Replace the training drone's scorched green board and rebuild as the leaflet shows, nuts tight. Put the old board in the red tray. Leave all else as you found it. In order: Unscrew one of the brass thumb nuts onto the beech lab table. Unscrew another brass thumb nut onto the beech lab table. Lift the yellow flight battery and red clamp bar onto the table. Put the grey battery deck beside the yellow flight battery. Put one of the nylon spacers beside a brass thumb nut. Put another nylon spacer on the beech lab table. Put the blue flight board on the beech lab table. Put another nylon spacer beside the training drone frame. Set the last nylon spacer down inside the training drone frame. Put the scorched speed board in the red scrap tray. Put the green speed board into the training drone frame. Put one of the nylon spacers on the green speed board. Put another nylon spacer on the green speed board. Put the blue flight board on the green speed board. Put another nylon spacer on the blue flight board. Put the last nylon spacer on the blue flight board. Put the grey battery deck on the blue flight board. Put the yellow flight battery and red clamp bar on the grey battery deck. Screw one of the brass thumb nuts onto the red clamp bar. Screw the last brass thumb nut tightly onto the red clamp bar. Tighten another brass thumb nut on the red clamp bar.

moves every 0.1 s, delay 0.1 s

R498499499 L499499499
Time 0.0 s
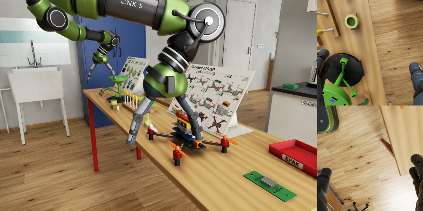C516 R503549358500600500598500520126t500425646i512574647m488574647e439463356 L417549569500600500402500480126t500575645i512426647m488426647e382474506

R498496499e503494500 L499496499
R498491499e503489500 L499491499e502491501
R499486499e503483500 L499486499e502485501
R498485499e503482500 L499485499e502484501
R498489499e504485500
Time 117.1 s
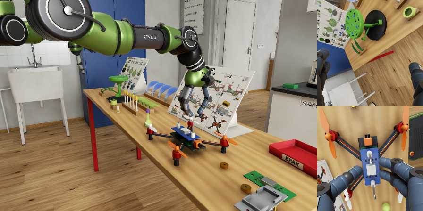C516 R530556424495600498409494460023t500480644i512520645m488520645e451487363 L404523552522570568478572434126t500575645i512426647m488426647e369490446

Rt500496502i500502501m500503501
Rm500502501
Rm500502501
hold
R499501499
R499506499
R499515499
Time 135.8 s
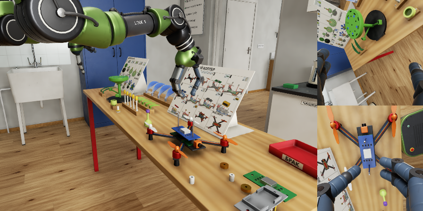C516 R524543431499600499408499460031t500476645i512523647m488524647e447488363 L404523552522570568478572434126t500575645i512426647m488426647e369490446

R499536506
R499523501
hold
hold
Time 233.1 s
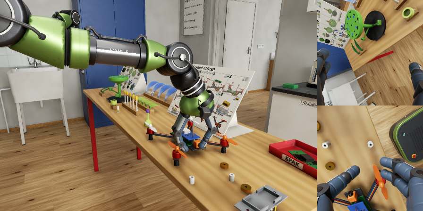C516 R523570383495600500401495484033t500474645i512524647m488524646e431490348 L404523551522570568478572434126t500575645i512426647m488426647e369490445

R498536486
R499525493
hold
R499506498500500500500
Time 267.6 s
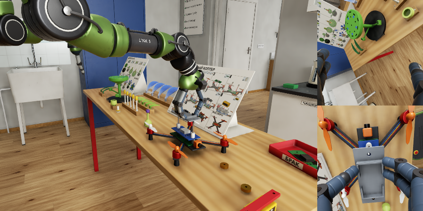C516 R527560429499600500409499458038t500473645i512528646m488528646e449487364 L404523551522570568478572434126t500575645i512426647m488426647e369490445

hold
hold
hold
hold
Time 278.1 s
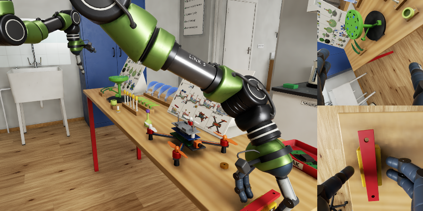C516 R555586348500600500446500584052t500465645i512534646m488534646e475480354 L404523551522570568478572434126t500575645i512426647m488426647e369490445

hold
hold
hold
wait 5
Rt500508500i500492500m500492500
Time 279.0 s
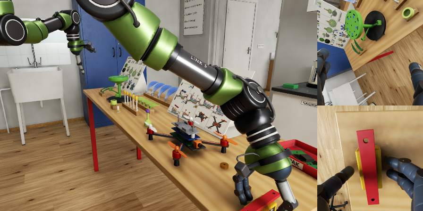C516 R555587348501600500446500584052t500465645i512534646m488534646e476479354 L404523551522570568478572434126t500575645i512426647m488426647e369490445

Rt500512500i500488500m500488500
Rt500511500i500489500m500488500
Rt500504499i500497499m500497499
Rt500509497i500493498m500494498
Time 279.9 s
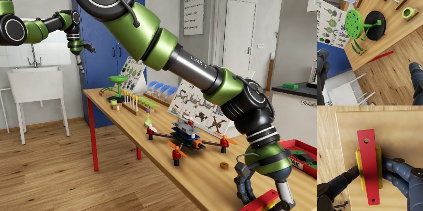C516 R555587348501600500446500584031t500477644i512524646m488524646e476479354 L404523551522570568478572434126t500575645i512426647m488426647e369490445

hold
hold
R499496499
R499490499
R498484503500498500500
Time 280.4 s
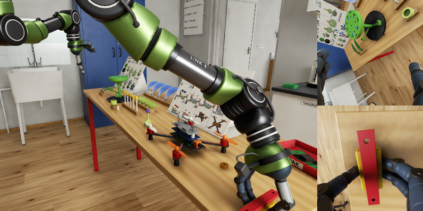C516 R555587348501600500446500584031t500476644i512524646m488524646e476480354 L404523551522570568478572434126t500575645i512426647m488426647e369490445

R495479509500495500500
R492475518500490500500
R489474527500486500500
R487473535500481500500
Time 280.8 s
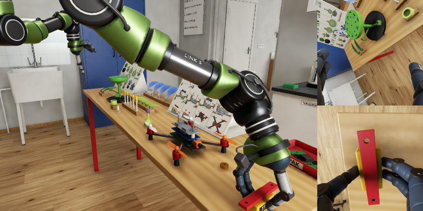C516 R554582350500600500443500582031t500476644i512524646m488524646e470483354 L404523551522570568478572434126t500575645i512426647m488426647e369490445

R484473541500478500500
R483473546500476500500
R482473549501474500500
R481474550501474500500
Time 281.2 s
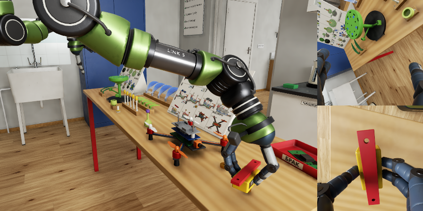C516 R550574362500600500427500568031t500476644i512524646m488524646e459486355 L404523551522570568478572434126t500575645i512426647m488426647e369490445

R481475550501473500500
R481476550500473500500
R481477550500473500500
R482478550500473500500
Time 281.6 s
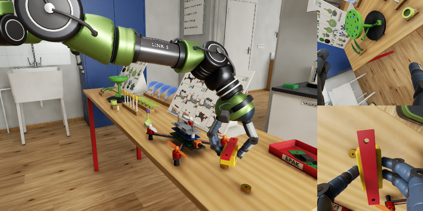C516 R545567377500600500411500546031t500476644i512524646m488524646e451488355 L404523551522570568478572434126t500575645i512426647m488426647e369490445

R481479550501474500500
R481480550501474500500
R482480551501474500500
R481481550501473500500
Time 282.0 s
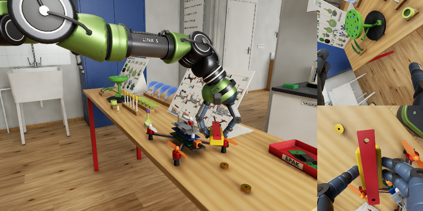C516 R539561392501600500402501520031t500476644i512524646m488524646e447489356 L404523551522570568478572434126t500575645i512426647m488426647e369490445

R481482550501473500500
R481483550501473500500
R482485549500474500500
R483487546500475501500
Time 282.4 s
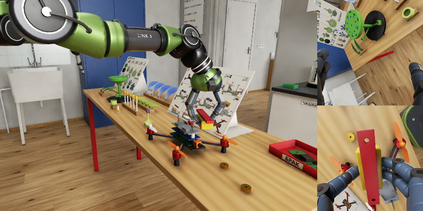C516 R534556408501600500400501492031t500476644i512524646m488524646e446489357 L404523551522570568478572434126t500575645i512426647m488426647e369490445

R484491542500478501500
R487494536501481501500
R489499529501485500500
R492503520501489500500
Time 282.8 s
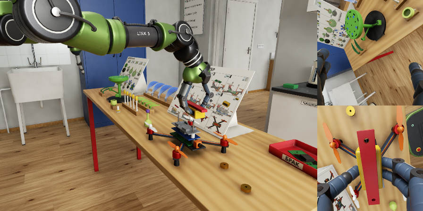C516 R529553422500600500405500468031t500476644i512524646m488524646e447488360 L404523551522570568478572434126t500575645i512426647m488426647e369490445

R495507512501493500500
R497508505
hold
hold
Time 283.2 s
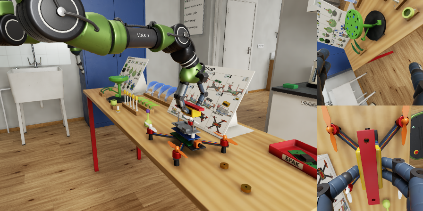C516 R528554427500600500409500459031t500476644i512524646m488524646e448488362 L404523551522570568478572434126t500575645i512426647m488426647e369490445

hold
hold
Rt500514496i500486496m500487496
hold
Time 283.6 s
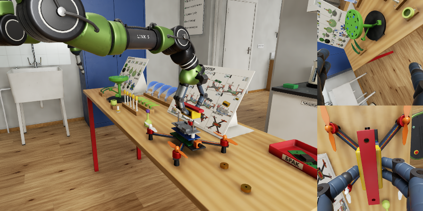C516 R527555427500600501409500459031t500476644i512524646m488524646e448488362 L404523551522570568478572434126t500575645i512426647m488426647e369490445

hold
R500499499
hold
R501499499
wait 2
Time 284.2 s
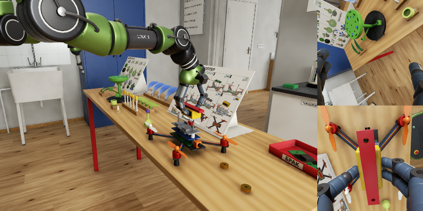C516 R528555427500600501409500459031t500476645i512524646m488524646e448488362 L404523551522570568478572434126t500575645i512426647m488426647e369490445

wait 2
R497500503
R495501507
R492502514
R490504519
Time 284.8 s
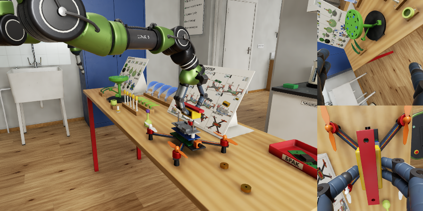C516 R527556428500600501409500459031t500476645i512524646m488524646e448488362 L404523551522570568478572434126t500575645i512426647m488426647e369490445

R491508519
R492513516500501501500
R495518510
R497520504
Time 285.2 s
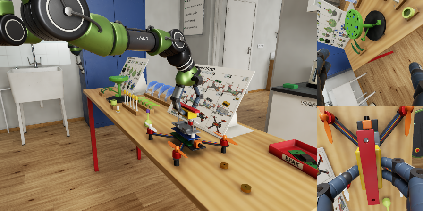C516 R525558433500600501409500459031t500476645i512524646m488524646e449487365 L404523551522570568478572434126t500575645i512426647m488426647e369490445

R498518501500500500500
R499515499
R499510499
R500507499
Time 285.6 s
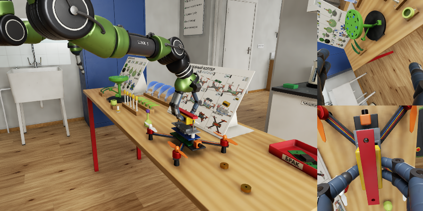C516 R524564435499600500409499459031t500476645i512524646m488524646e450487367 L404523551522570568478572434126t500575645i512426647m488426647e369490445

hold
hold
hold
R499499499
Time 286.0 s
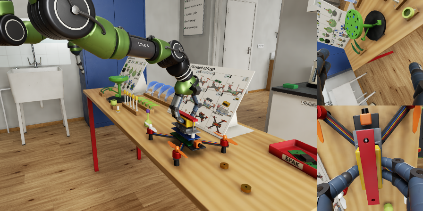C516 R524566435499600500409499459031t500476645i512524646m488524646e451487367 L404523551522570568478572434126t500575645i512426647m488426647e369490445

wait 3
R500499499498500501500
R500499499496500503500
R501499500495500504500
R501500500494500505500
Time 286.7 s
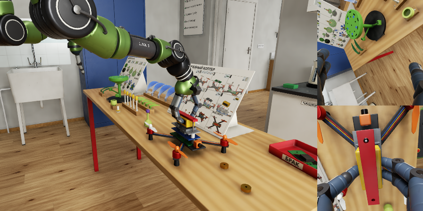C516 R524566435498600498409497459031t500476645i512524646m488524646e451486368 L404523551522570568478572434126t500575645i512426647m488426647e369490445

R500501500
R500501500
hold
R500500500
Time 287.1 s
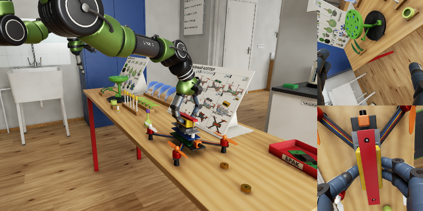C516 R524566435494600494409492460031t500476645i512524646m488524646e454485371 L404523551522570568478572434126t500575645i512426647m488426647e369490445

R500499501
R501499501
hold
R500500500
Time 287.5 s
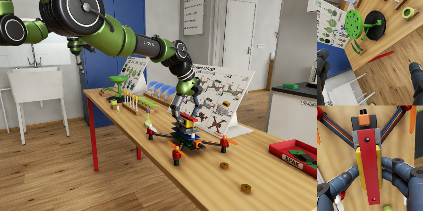C516 R525567435494600494409492460031t500476645i512524646m488524646e455485371 L404523551522570568478572434126t500575645i512426647m488426647e369490445

R499501499501500499500
R499502498502500499500
R499503498502500498500
R499503498502500498500
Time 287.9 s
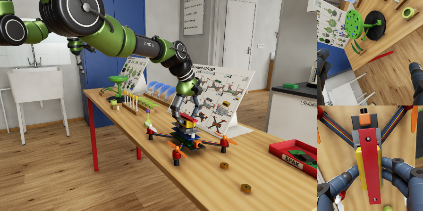C516 R525567435495600495409493460031t500476645i512524646m488524646e455485371 L404523551522570568478572434126t500575645i512426647m488426647e369490445

R499503499502500498500
R499502499502500499500
R498502498503500498500
R498501497505500497500
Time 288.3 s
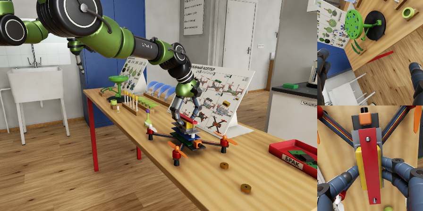C516 R525568435496600496409495459031t500476645i512524646m488524646e454485370 L404523551522570568478572434126t500575645i512426647m488426647e369490445

hold
hold
hold
hold
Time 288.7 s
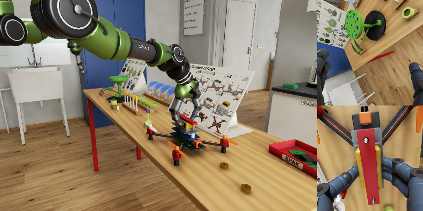C516 R524569435499600500409499459031t500476645i512524646m488524646e452486368 L404523551522570568478572434126t500575645i512426647m488426647e369490445

hold
R499500499t500507498i500493498m500493498
Rt500501500i500499500m500499500
Rt500499500i500502500m500502500
Rt500498500i500503500m500503500
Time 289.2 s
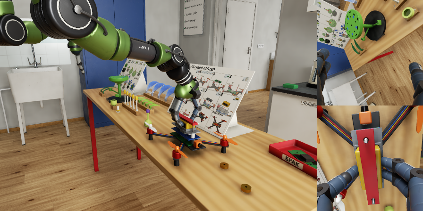C516 R524569435499600500409499459033t500475645i512524646m488525646e452486368 L404523551522570568478572434126t500575645i512426647m488426647e369490445

Rt500497500i500504500m500504500
Rt500492500i500508500m500507500
Rm500507500
hold
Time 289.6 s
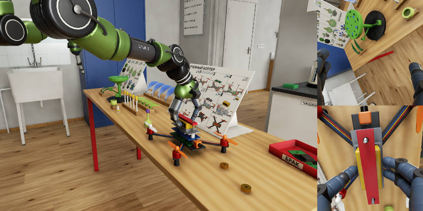C516 R524569435499600500409499459047t500468645i512532646m488531646e452486368 L404523551522570568478572434126t500575645i512426647m488426647e369490445

Rt500497500
hold
R500498499
R500497499
R500493499
R500487498
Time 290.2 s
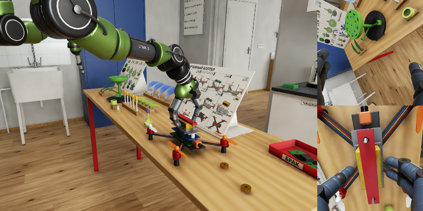C516 R524569435499600500409499459051t500465645i512533646m488534646e452486368 L404523551522570568478572434126t500575645i512426647m488426647e369490445

R499478499
R499470499
R501468496
R503472492500501500500
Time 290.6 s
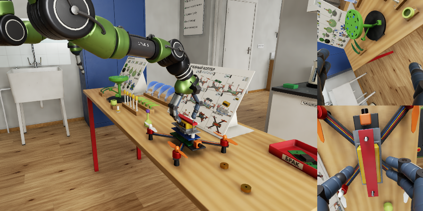C516 R524564435499600501409499459051t500465645i512533646m488534646e450487366 L404523551522570568478572434126t500575645i512426647m488426647e369490445

R508483482500503500500
R514494470500506500500
R520505457500508500500
R525512447500510500500
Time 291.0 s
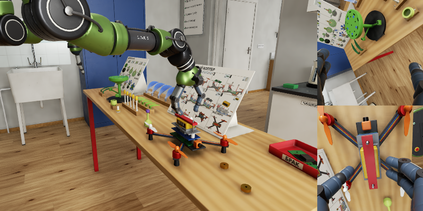C516 R526557431499600501408499461051t500465645i512533646m488534646e449487364 L404523551522570568478572434126t500575645i512426647m488426647e369490445

R528518441499511500500
R529522437499512500500
R529525437499512500500
R529527437499512500500
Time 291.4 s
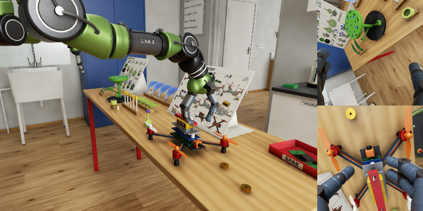C516 R534562415499600500404499472051t500465645i512533646m488534646e449488360 L404523551522570568478572434126t500575645i512426647m488426647e369490445

R529527437499512500500
R529527437499512500500
R529528437500512500500
R528529437500512500500
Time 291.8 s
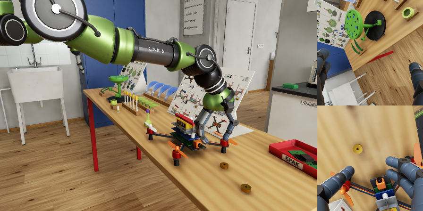C516 R544571394498600500401498485051t500465645i512533646m488534646e453487357 L404523551522570568478572434126t500575645i512426647m488426647e369490445

R527528441500512499500
R525525446499511499500
R520521455499509499500
R515515466499506500500
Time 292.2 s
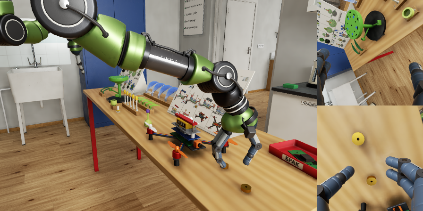C516 R551579378498600501400498496051t500465645i512533646m488534646e459486356 L404523551522570568478572434126t500575645i512426647m488426647e369490445

R510510477499504500500
hold
hold
R499500497
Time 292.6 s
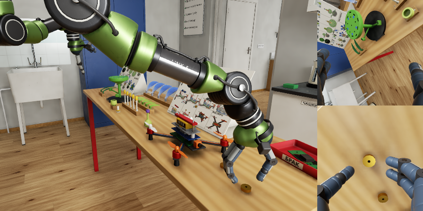C516 R556583369498600500400498502051t500465645i512533646m488534646e465484355 L404523551522570568478572434126t500575645i512426647m488426647e369490445

hold
R499499499
hold
Rt500504500i500495500m500495500
hold
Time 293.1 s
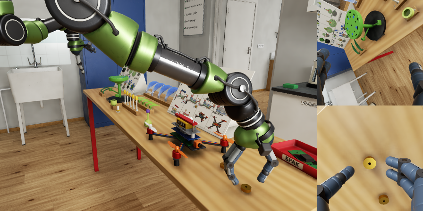C516 R555583369498600500400498502051t500465645i512533646m488534646e465484355 L404523551522570568478572434126t500575645i512426647m488426647e369490445

Rt500504500
Rt500504500i500496500m500495500
Rt500504500
Rt500502500m500498500
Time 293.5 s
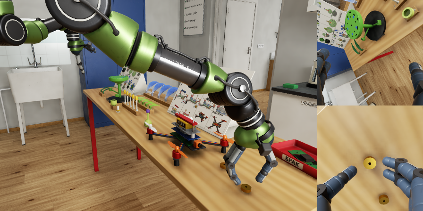C516 R556583369498600500400498502040t500470645i512528646m488528646e465484355 L404523551522570568478572434126t500575645i512426647m488426647e369490445

Rt500508499i500494499m500494499
Rt500502500i500498500m500498500
R500503500t500508498i500493499m500493499
R501511500501501499500t500497501i500502501m500502501
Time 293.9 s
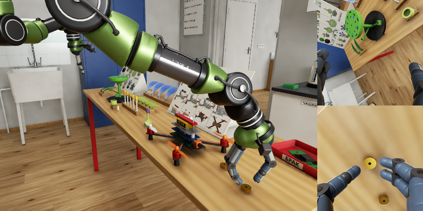C516 R556583369498600500400498502031t500475645i512524646m488524646e465484355 L404523551522570568478572434126t500575645i512426647m488426647e369490445

R501517500
R501520500
R500516500i500502500m500502500
R499510500
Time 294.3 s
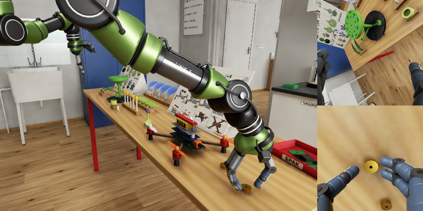C516 R556588369498600500400498503035t500473645i512525647m488525647e469483355 L404523551522570568478572434126t500575645i512426647m488426647e369490445

hold
hold
hold
hold
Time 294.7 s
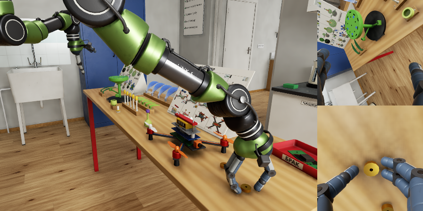C516 R556590369499600500400499503036t500473645i512526647m488526647e471482356 L404523551522570568478572434126t500575645i512426647m488426647e369490445

hold
Rt500508500i500495500m500495500
Rt500510500
Rt500505500i500495500m500495500
Rt500505500i500495500m500495500
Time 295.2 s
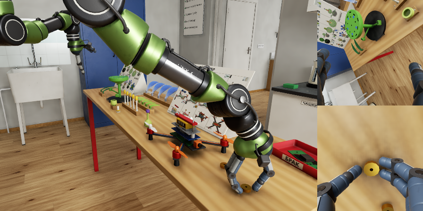C516 R556590369499600500400499503026t500479646i512522647m488522647e471482356 L404523551522570568478572434126t500575645i512426647m488426647e369490445

Ri500495500m500495500
Rt500502500i500499500m500499500
Rt500506498i500496499m500496499
Rt500510497i500494498m500493498
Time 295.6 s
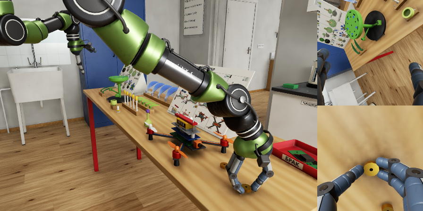C516 R556590369499600500400499503020t500481646i512518647m488518647e471482356 L404523551522570568478572434126t500575645i512426647m488426647e369490445

Rt500511496i500492497m500492497
Rm500492497
Ri500492497m500492497
Ri500492498
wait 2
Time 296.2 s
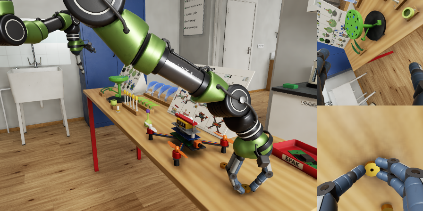C516 R556590369499600500400499503015t500484645i512517646m488517646e471482356 L404523551522570568478572434126t500575645i512426647m488426647e369490445

hold
hold
R500496499
R500489500
R497479505500498500500
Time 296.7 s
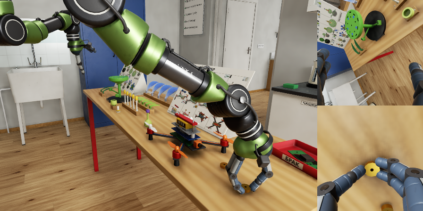C516 R556590369499600500400499503015t500484645i512517646m488517646e471482356 L404523551522570568478572434126t500575645i512426647m488426647e369490445

R492469515500495500500
R485463528500492500500
R479460541500488500500
R474460550500486500500
